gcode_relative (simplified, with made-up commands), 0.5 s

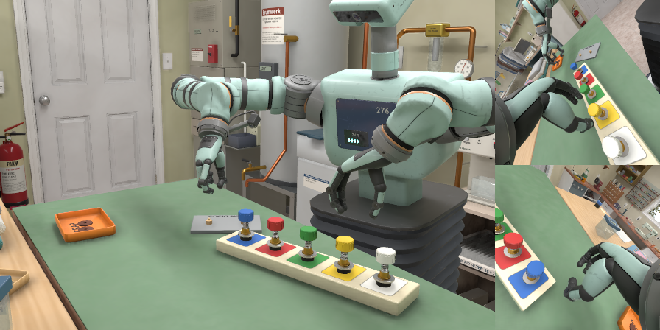R 536 -105 979, -6 17 -98, 96 29 0, 15, tips 14 20 91, 14 59 92, 5 37 62. L 494 188 1001, 0 0 -100, -15 99 0, 40, tips 13 -13 104, 20 -66 106, 5 -66 105. Base. Camera 1191 576 1263, -72 -65 -23, -67 74 0

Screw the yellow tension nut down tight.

T1 G91 G1 X-0.3 Y0.2 Z0.2 A0.0 B0.0 C0.0 S15.6
T2 G91 G1 X-5.3 Y20.8 Z25.6 A0.4 B0.2 C7.5 S40.7
